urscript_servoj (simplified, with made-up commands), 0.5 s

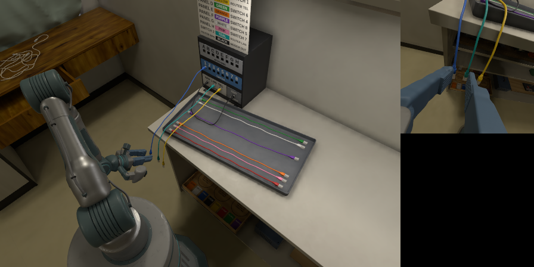R joints -74 52 138 -109 56 12, 314 296 691, 80 -5 -60, -7 -100 0, 30. Torso joints 73. Base. Camera 61 -424 1681, 40 50 -77, 70 -71 -9
servoj([-1.2989, 0.9086, 2.4051, -1.8979, 0.9718, 0.2121])
rq_move(171)
set_torso([0.073])
set_base([0.000, 0.000, 0.0000])

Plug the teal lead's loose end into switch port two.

servoj([-1.2241, 0.9710, 2.4174, -2.0527, 1.0389, 0.2795])
rq_move(190)
set_base([0.000, 0.000, 0.0001])
